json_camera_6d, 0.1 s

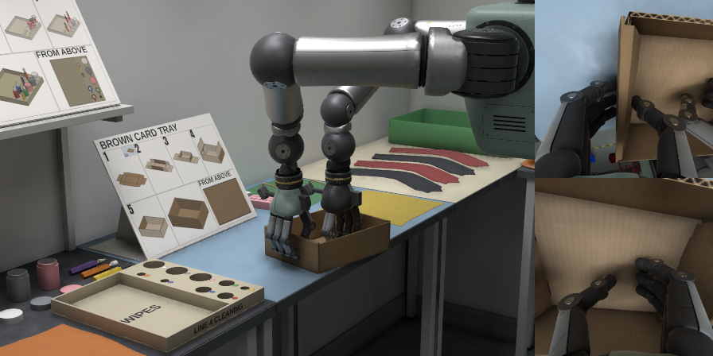R 165 150 1937, 3 96 28, 58 -24 78, 26, tips 0 -20 142, 23 24 145, 0 24 145, -23 25 145. L 61 155 1846, 9 95 30, 75 -26 60, 17, tips 0 18 144, 23 -17 145, 0 -16 146, -23 -16 145. Base. Camera 646, -1 -97 -25
{"right": {"position": [0.165, 0.150, 1.937], "rotation": [-0.811, -0.141, 0.568, 0.585, -0.239, 0.775], "gripper": 0.026, "thumb": [0.000, -0.020, 0.142], "index": [0.023, 0.024, 0.145], "middle": [0.000, 0.024, 0.145], "ring": [-0.023, 0.025, 0.145]}, "left": {"position": [0.061, 0.155, 1.846], "rotation": [-0.652, -0.171, 0.739, 0.753, -0.260, 0.604], "gripper": 0.017, "thumb": [0.000, 0.018, 0.144], "index": [0.023, -0.017, 0.145], "middle": [0.000, -0.016, 0.146], "ring": [-0.023, -0.016, 0.145]}, "base": [0.000, 0.000, 0.000]}

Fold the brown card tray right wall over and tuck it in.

{"right": {"position": [0.167, 0.160, 1.941], "rotation": [-0.810, -0.137, 0.570, 0.585, -0.242, 0.774], "gripper": 0.038, "thumb": [0.000, -0.029, 0.145], "index": [0.023, 0.027, 0.146], "middle": [0.000, 0.027, 0.147], "ring": [-0.023, 0.028, 0.146]}, "left": {"position": [0.059, 0.156, 1.846], "rotation": [-0.652, -0.172, 0.739, 0.751, -0.284, 0.597], "gripper": 0.002, "thumb": [0.000, -0.007, 0.132], "index": [0.023, -0.005, 0.141], "middle": [0.000, -0.005, 0.142], "ring": [-0.023, -0.005, 0.141]}, "base": [0.000, 0.000, 0.000]}
